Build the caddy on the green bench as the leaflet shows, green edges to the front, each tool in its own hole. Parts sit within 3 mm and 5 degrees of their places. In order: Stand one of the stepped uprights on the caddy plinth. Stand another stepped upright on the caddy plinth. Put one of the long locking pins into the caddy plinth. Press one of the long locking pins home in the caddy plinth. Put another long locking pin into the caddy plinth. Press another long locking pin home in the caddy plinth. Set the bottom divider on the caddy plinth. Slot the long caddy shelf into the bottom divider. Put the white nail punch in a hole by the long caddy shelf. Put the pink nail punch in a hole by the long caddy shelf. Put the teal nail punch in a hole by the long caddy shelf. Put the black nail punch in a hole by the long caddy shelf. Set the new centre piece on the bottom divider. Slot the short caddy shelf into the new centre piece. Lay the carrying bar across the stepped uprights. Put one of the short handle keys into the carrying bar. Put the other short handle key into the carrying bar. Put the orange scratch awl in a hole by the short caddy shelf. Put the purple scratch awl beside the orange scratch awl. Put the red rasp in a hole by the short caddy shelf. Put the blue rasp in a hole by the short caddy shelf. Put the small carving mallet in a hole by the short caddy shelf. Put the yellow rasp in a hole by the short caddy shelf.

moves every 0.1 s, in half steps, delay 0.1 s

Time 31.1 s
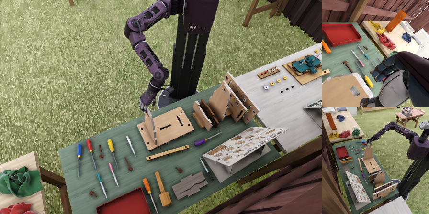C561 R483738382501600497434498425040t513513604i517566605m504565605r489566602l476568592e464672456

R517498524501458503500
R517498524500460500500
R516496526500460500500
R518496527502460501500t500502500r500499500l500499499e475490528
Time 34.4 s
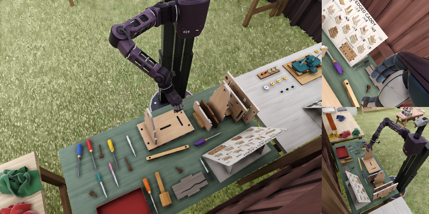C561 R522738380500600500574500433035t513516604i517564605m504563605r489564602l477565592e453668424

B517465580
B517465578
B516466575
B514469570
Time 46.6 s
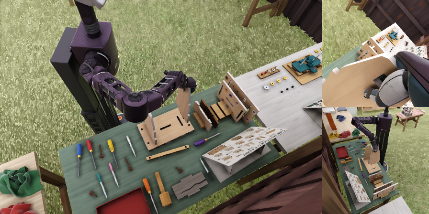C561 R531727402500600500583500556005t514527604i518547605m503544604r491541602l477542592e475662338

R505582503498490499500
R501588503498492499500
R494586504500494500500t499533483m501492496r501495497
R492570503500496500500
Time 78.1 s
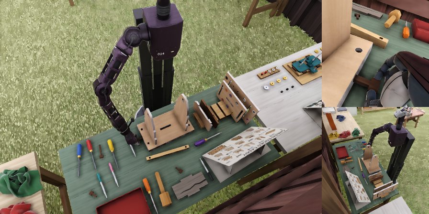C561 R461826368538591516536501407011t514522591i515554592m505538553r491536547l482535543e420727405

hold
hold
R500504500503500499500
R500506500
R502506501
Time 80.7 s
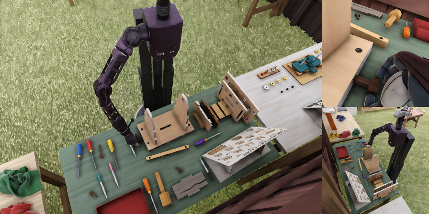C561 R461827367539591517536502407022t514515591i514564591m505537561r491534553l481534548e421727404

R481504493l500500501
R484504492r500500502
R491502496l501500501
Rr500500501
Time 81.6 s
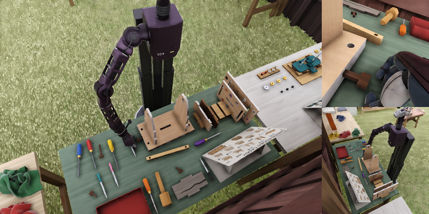C561 R457827366539591517536502407015t514520591i514559591m505537562r491534555l482533550e422727403

Rt500502500i501495500
Rt500502500i501495500
Rt500503500i500495500
Rt500503500i500495500
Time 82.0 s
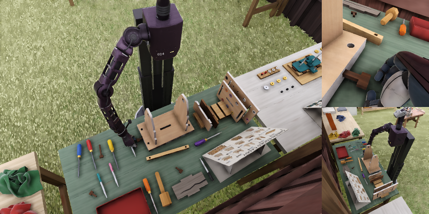C561 R457827366539591517536502407009t514523591i515552592m505537562r491534555l482533550e422727403

Rt500503500i500495500
Rt500504500i500495500
Ri500495500
Rt500503500i501495500
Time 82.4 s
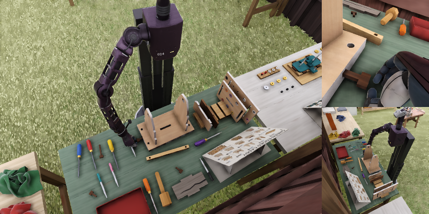C561 R457827366539591517536502407003t514526591i515547592m505537562r491534555l482533550e422727403

Rt500504499i501495499
Rt500504499
Rt500505500
Rt500504500
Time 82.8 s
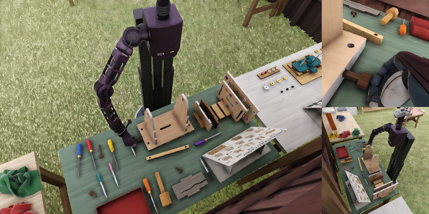C561 R457827366539591517536502407000t514531590i516542591m505537562r491534555l482533550e422727403

Rt500504500
hold
Rt501503498i501496498
Rt501506496i501493496m500500498r500500498l500500498
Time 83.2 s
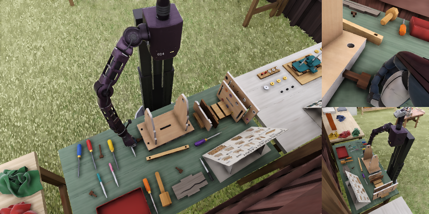C561 R457827366539591517536502407000t514534591i517543592m505537562r491534555l482533550e422727403

R504498502t502510493i502490493m500500497l501500498
R509498504t502510494r500500497
R513500506m500500497l501501498
R513500506r500500498l501500498
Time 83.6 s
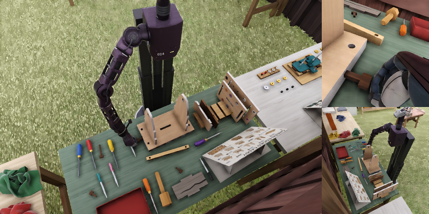C561 R458827366539591516536502407000t514534590i516541591m505537559r492534553l483533548e422727403

R513500506m500500497r500500498l500500498
R513498506r500500498l500500498
R512498508m500500498r500500498l500500498
R512498508m500500498r500500498
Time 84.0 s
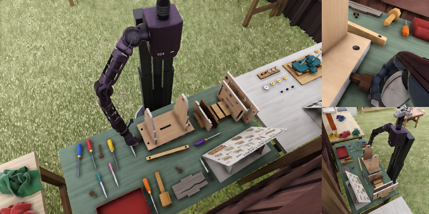C561 R460827367539591517536502407000t514534590i516541591m505537556r492534550l482533545e422727404

R514500507m500500498r500501498l500501498
R513500506m500501498r500501498
R514498507
R513498506m500501499r500501499l500501499
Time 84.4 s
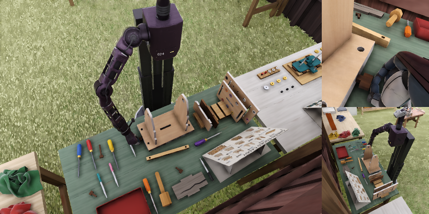C561 R463827368539591517536502407000t514534590i516541591m505538553r492535548l482534543e421728405

R513500506
R513498506
R511498505r500501499
hold
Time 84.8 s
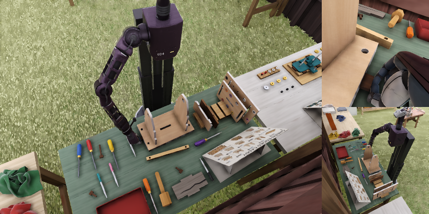C561 R464827369539591516536502407000t514534590i516541591m505538553r492536547l482535542e421728406

hold
hold
R504496502
R495486497t502507496i501495496m500500502r500499501l500500501
R487470491t501500499i500502499m500499506r500498506l500499502
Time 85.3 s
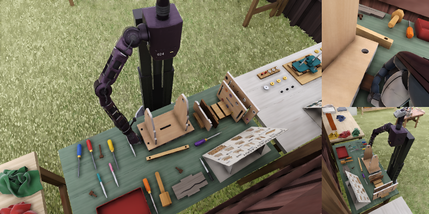C561 R464827369539591517536502407000t514534590i517542591m505538553r492536547l482535543e420728406

R478448487t500488501i498515500m500499507r500498505l501497505
R478436491t500495500i498508501m500500505l501498506
R483440494t499485501i497515501m500500504r500500502
R489452495t499488499i498513500
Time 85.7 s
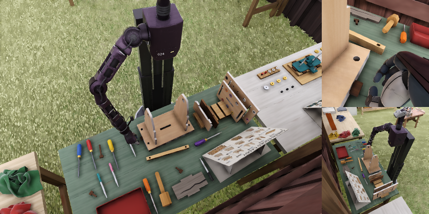C561 R460817367539591516536502407005t514527590i515552591m505537560r492534552l482532548e412719406

R496472498t499489500r500500502l500500501
Rl500500501
Ri500501500r500500502
hold
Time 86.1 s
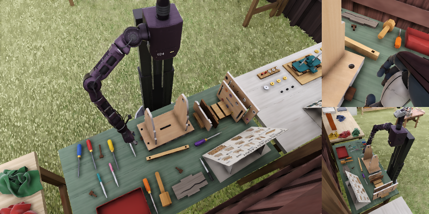C561 R459812366539591517536502407023t513515591i513564591m505537562r492534555l482533550e410717406

hold
Rt501499501i500501502
Rt501496506i499506508
Rt501488512i499515512
Rt502480512i500519510
Rt500481506i500514504
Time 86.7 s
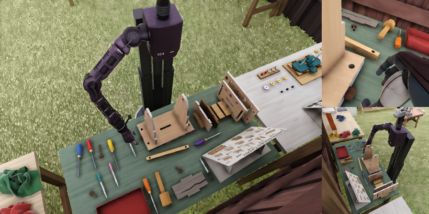C561 R459812366539591517536502407043t515503603i512580604m505537562r492534555l482533550e410717406

Rt498487500i500508500
Ri500504499
hold
hold
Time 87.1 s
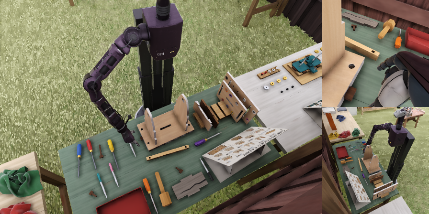C561 R459812366539591517536502407060t513490603i512589604m505537562r492534555l482533550e410717406

hold
B500496505
B499488515
B498478528
B497469541
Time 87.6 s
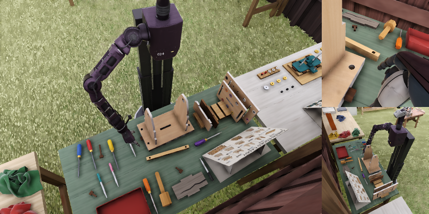C561 R459812365538591518539502408061t513490603i512589604m505537562r492534555l482533550e408717401

B497461552
B497454561
B497448567
B497446571
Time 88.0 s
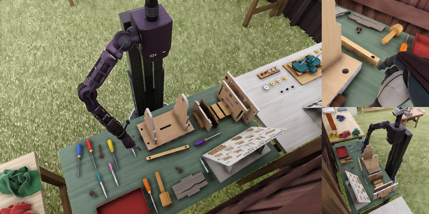C561 R460812354534591525555502417061t512490603i512589604m505537562r492534555l482533550e404717383

B497445573
B497446570
B497448568
B497453562
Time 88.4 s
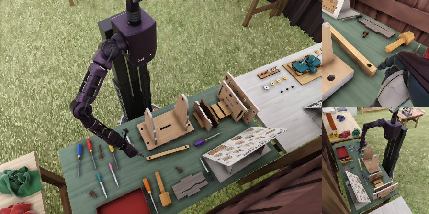C561 R463812345529591531570502429061t512490603i512589604m505537562r492534555l482533550e403717359

B497459554
B497467543
B498476532
B499486519
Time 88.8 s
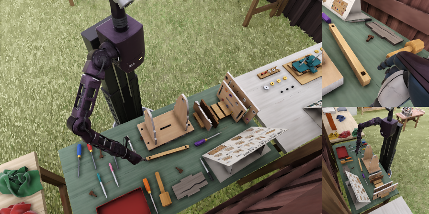C561 R467813337524591535580502440061t512490603i512589604m505537562r492534555l482533550e405717344

B499494509
B495494509
B489488521
B483479536
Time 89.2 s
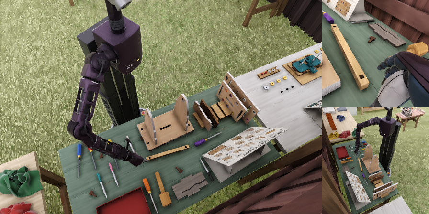C561 R469812337522591536582502443061t512490603i512589604m505537562r492534555l482533550e406717341

B477470548
B472463559
B469458567
B468456571
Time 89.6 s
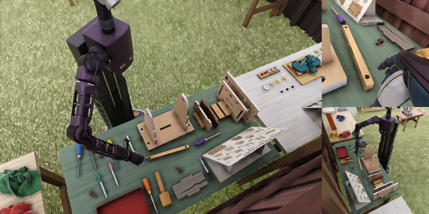C561 R469812339517591539590502457061t512490603i512589604m505537562r492534555l482533550e406717333

B467454574
B467454574
B468456571
B471460564
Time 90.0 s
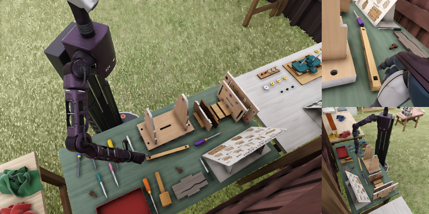C561 R469812341508591541598502478061t513490603i512589604m505537562r492534555l482533550e409717322

B474465556
B479472546
B485481533
B491489519
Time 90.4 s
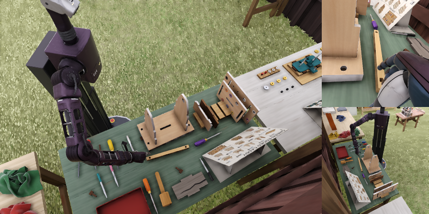C561 R468812343501591542600501494061t512490603i512589604m505537562r492534555l482533550e412717315

hold
hold
hold
hold
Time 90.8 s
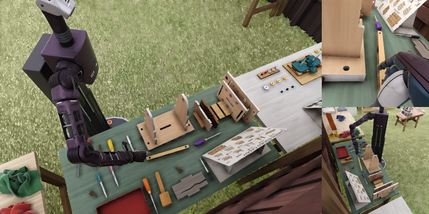C561 R469812344500591542600502496061t512490603i512589604m505537562r492534555l482533550e412717315

hold
hold
hold
R499498506494492499500
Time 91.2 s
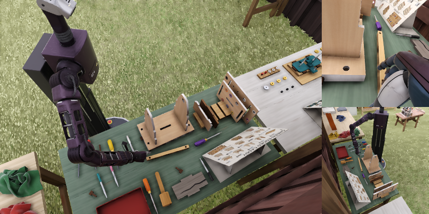C561 R469812343500591542600502496061t512490603i512589604m505537562r492534555l482533550e413717315

R496498509487486500500
R488500510480478499500
R479500514479474498500t500509502i500491502
R469500518478470496500t500517502i500482502
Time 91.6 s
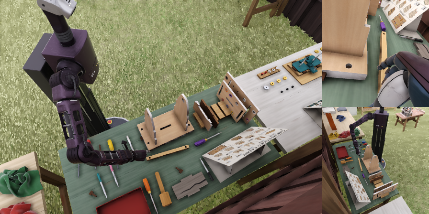C561 R467813344497594533600501507060t513490603i512589604m505537562r492534555l482533550e409717314

R460498518476470495500t500516501
R449498517475472492500t500511500i500489500e429518503
R439498519476472490500t500510500i500490500
R429498521477474488500t500513500i500489500
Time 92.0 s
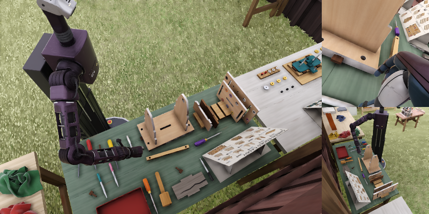C561 R459813347496599516596500526033t513508605i512570606m505537562r492534555l482533550e396721315

R420498521479478487500t500503500i500499500
R421498514483486489500t501509499i501493499m500500499r500500499l500500499
R434498507487492494500t500503500i500495500m500500501r499500500l500501500
R461500503t500504500l500500501
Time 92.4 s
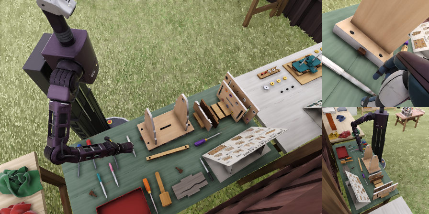C561 R444812349502600503592497539019t513518604i513561605m505537562r492534555l482533550e379722318

Rt500504499i500495499m500500501l501500500
Rt500501500i500499500l501500500
Ri500501500
hold
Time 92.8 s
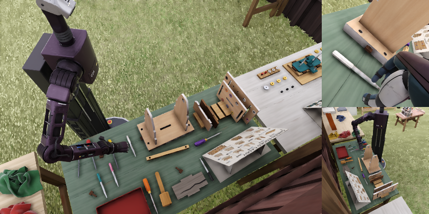C561 R441812349502600501592498540014t513521604i513557605m505537563r491534555l482533550e377722318

hold
R512512517
R527524531500498500500
R537534543
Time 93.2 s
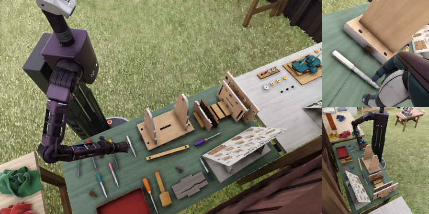C561 R442814351502600501592498540015t513520605i513559605m505537563r491534555l482533550e379725320

R538536544498496499500
R533536537
R523534525
R511530514
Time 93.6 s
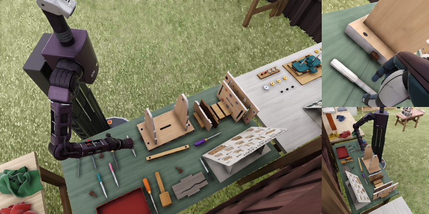C561 R449821358503600501591497542015t513520605i513559605m505537563r491534555l482533550e385733325

R504526506
R501518503
hold
hold
